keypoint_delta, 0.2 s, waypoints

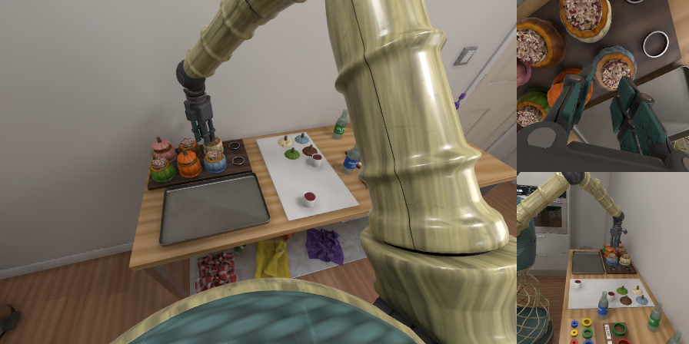R -209 450 638, -1 100 0, 86 1 -52, 34. Base. Head -16 45. Camera 620, 0 71 70, 100 0 0

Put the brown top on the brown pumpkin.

R552508513501500500501500500 B500500500
